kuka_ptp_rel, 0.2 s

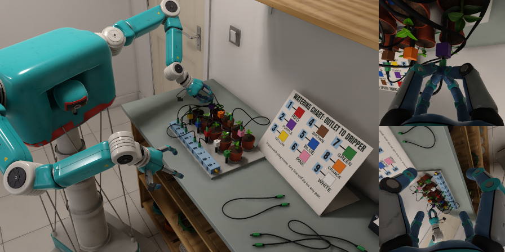R joints 60 24 -31 76 75 -80 -133, 564 -38 248, 14 63 -76, -99 7 -12, 100, tips 0 -57 124, 57 0 123, 0 57 123, -57 0 123. L joints 51 100 -91 135 13 -67 81, 369 520 154, 60 45 -66, -79 20 -57, 1, tips 0 5 119, 5 0 118, 0 -9 121, -10 0 121. Torso joints 526. Base. Camera 1094 -652 1003, -47 66 -59, 81 58 0

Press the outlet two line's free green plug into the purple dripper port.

R: PTP_REL {A1 0.03, A2 -0.02, A3 -0.01, A4 -0.08, A5 0.01, A6 0.01, A7 -0.04}
R: GRIP(100.7)
L: PTP_REL {A1 -0.79, A2 -0.89, A3 -0.21, A4 -0.68, A5 -1.05, A6 -0.08, A7 0.74}
L: GRIP(0.0)
